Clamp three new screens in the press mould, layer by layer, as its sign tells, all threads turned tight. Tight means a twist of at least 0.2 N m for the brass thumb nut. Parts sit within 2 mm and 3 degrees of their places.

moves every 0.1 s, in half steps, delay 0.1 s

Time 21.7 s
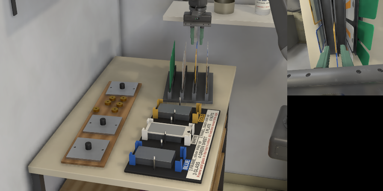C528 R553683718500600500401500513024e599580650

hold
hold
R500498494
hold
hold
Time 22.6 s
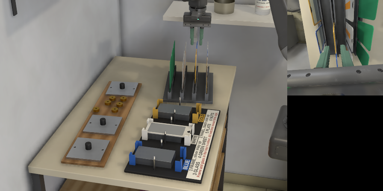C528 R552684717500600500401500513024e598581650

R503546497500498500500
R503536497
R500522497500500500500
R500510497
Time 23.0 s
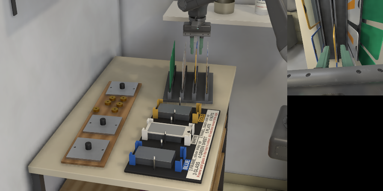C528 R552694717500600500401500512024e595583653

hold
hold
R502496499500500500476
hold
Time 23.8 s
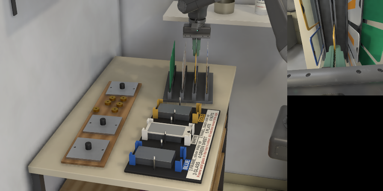C528 R552695717500600500401500513002e595584653

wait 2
R500486497
R500470497
R502444496
R501426492
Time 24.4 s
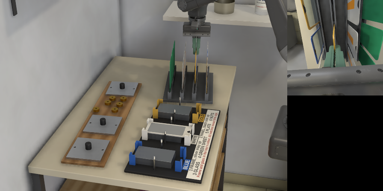C528 R552692717500600500401500513002e596583652

R499422474
R495432454
R492448428
R489464410
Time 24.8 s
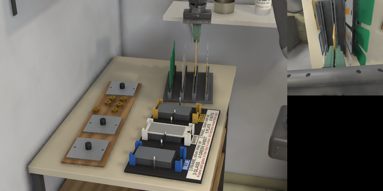C528 R552677712500600500401500513002e601577645

R488472400
R487474395
R489478397500500503500
R490484404500500506500
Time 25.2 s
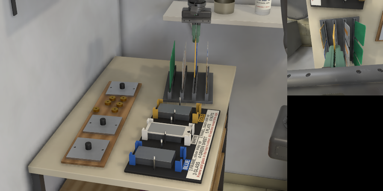C528 R549670691500600500401500513002e607571632

R491496421502502512500
R490508438504504520500
R491522452508504528500
R492534462509506532500
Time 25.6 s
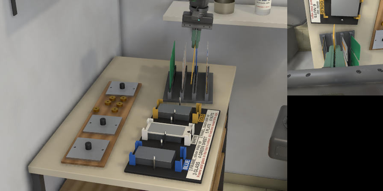C528 R546670673491600503401491514002e616567622

R491538468508506535500
R491538471511506535500
R491540471511506535500
R491540468511504535500
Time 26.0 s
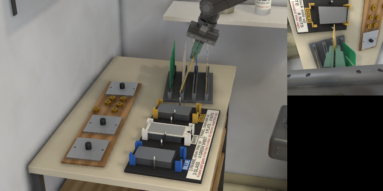C528 R544678666467594511407466517002e622565617

R490540469508504535500
R490540469507504536500
R490540472505502537500
R488540471505502537500
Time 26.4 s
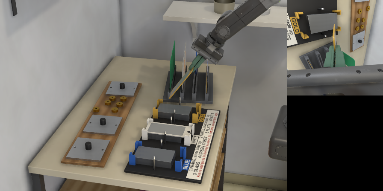C528 R542687659445581518420442517002e620566616

R488538471503502534500
R491534474502500530500
R493524480501500523500
R495514488500500516500
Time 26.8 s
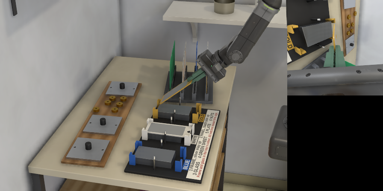C528 R540696653426564521438424516002e604570619

hold
hold
R502498499501500502500
hold
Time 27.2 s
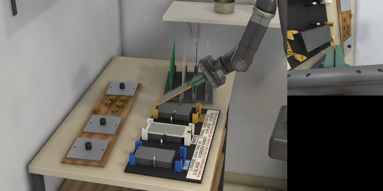C528 R539698652422559521443419516002e597573620

R500500500
R501502502
R498514501
R497528503
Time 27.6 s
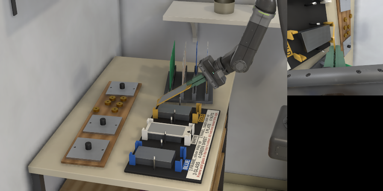C528 R539698652422559521443419515002e596573620

R497528503
R498518501500500500518
R500508500
hold
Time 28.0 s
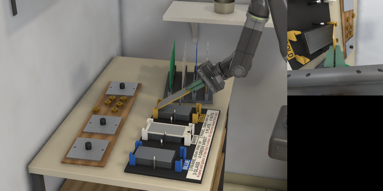C528 R538703652422559521443419515002e588578622

hold
hold
hold
R504502499
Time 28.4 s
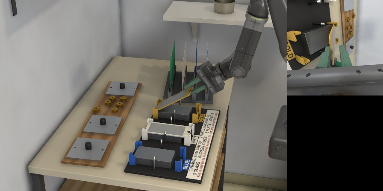C528 R538703652422559521443419515020e587578622

R509518498
R515536496
R519548494
R523554493
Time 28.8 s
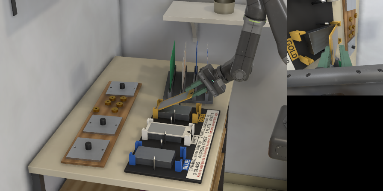C528 R540708652422559521443419515020e582582624

R523550493
R520540496
R517528496
R517518496
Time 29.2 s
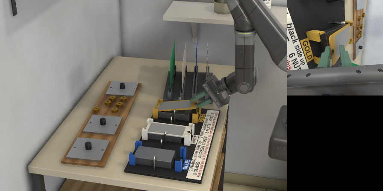C528 R544718651422559521443419515020e566595627

R516510494
R515506496
R513502497
R513500497
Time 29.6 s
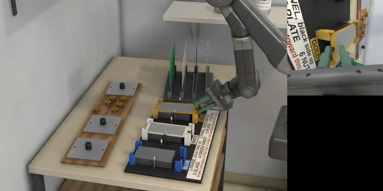C528 R547721650422559521443419515020e561601628

hold
R504498499
hold
hold
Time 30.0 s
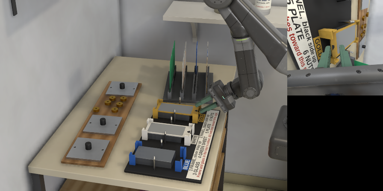C528 R549721649422559521443419515020e560602628

hold
hold
R501500502
R503500503
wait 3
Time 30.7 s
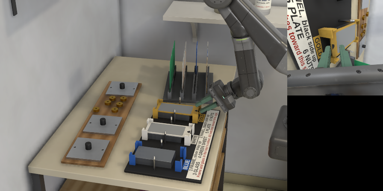C528 R549721650422559521443419515020e560602629

R502486499
R504470499
R506446498
R507428499500500500504
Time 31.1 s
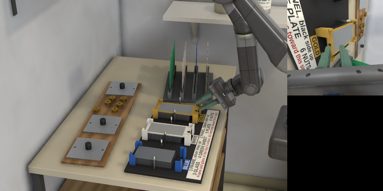C528 R549717650422559521443419515020e564597628

R511418507500500497500
R510420521501502492500
R506434542501504483500
R505450559503504476500
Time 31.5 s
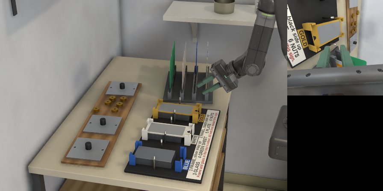C528 R551700653425562522440422515024e593575623

R503464571505506469500
R503472578504506465500
R502474577500502463500
R503474578497500463500
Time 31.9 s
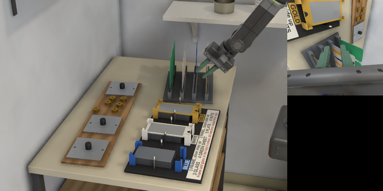C528 R551692668442577527424437516024e616567620

R506474584492498465500
R505474590486498468500
R505474590483496467500
R505474590483494470500
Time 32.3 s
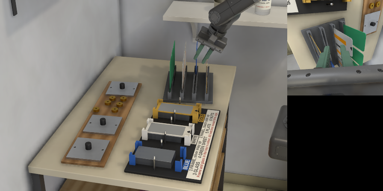C528 R552686687463591519410459518024e617567625

R504474591483492470500
R505474593484492469500
R504476594487492469500
R504478594490492472500
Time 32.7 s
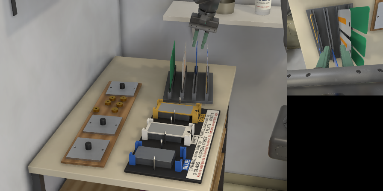C528 R553681708484599505403483516024e609572638

R505490593493494477500
R508502590496498483500
R510512583498500491500
R511518572500500497500
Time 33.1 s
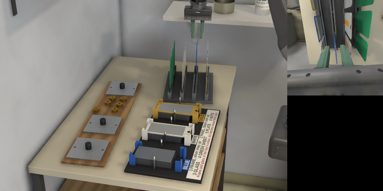C528 R554680728499600499401499513024e599582654

R509516550
R506510532
R503504513
hold
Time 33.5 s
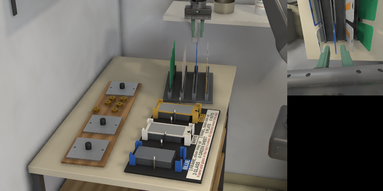C528 R555683739500600499401500513024e596589663

hold
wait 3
R500496494
hold
hold
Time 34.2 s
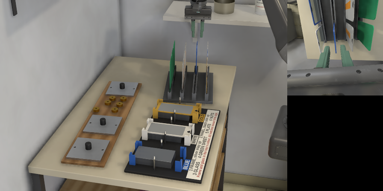C528 R555683739500600500401500513024e596589663

hold
R500516497
R500534497
R500546497
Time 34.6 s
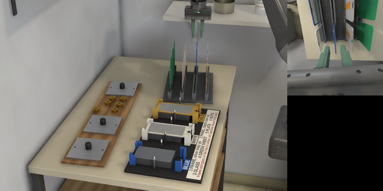C528 R555684738500600500401500513024e596589663

R502548496
R502538496
R502520499
R502508499
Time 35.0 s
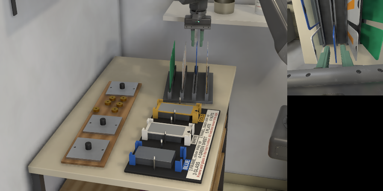C528 R555694738500600500401500513024e594592666

hold
hold
R500498497502500499476
hold
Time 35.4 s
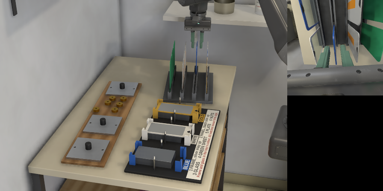C528 R555695739500600500401500513024e593592666

hold
hold
hold
hold
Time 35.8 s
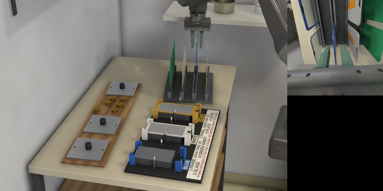C528 R555695738500600500401500513024e593592666

hold
hold
hold
hold
R500484497
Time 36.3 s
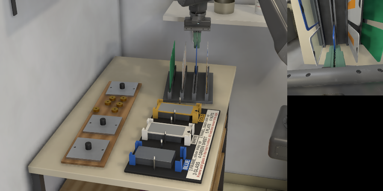C528 R555695738500600500401500513002e593592666

R502466496
R502442496
R499424490
R497422471
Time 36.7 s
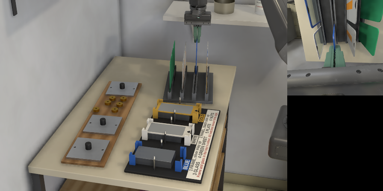C528 R555687738500600500401500513002e595590664

R496432449
R494448424
R489462407
R486472397
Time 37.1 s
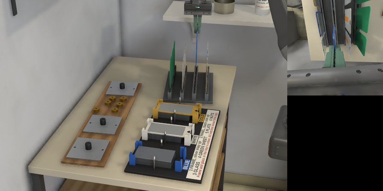C528 R554674726500600501401500513002e599582654

R488474393
R488478393498500501500
R485482392501500504500
R482494395502502509500
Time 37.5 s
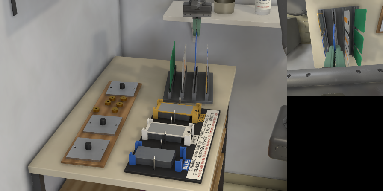C528 R550669703500600501401500513002e605574639

R482504395503502513500
R477514396504502517500
R476520397504504520500
R476524397504504523500
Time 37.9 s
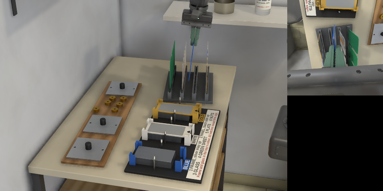C528 R545671680489599504402489515002e612568626

R476524397504502523500
R475524396502502524500
R475524396501500526500
R476526397498500525500
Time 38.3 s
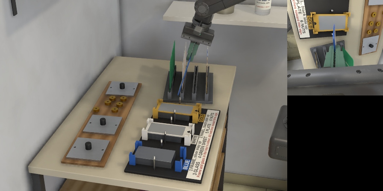C528 R540676657472596507406471516002e620566616

R475526396495498525500
R472526395492496525500
R472526395491494526500
R473528397491492526500
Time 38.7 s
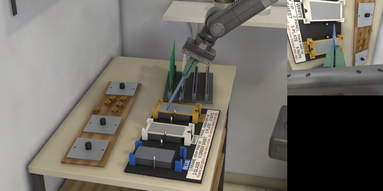C528 R534682635455589504412455516002e623565611

R473528397489488525500
R473526403494482524500
R473526410498476523500
R476524416502474521500
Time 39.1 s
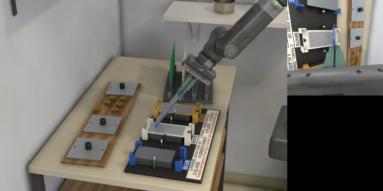C528 R528688613439579493421440510002e617566607

R479520423505476522500
R483518428504486523500
R484516432501498523500
R485514442501512520500
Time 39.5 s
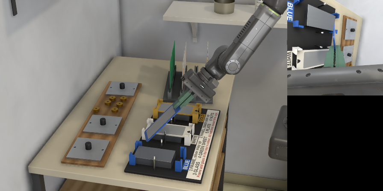C528 R524693597428568487431427498002e608569601

R486514449500522516500
R487512451502528512500
R490510454505530509500
R492510457507530505500
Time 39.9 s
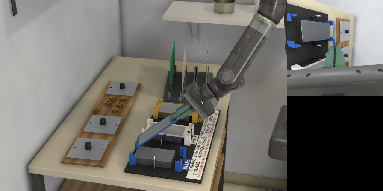C528 R520696585420559501441420507002e601572592

R493508461506530500500
R495506473504524499500
R499504483503514497500
R501500492
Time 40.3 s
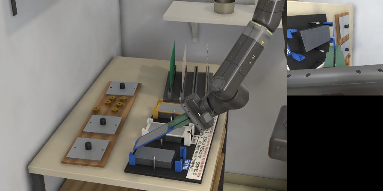C528 R519698578421558520443419514002e597576584

R502498499500502500500
hold
hold
hold
hold
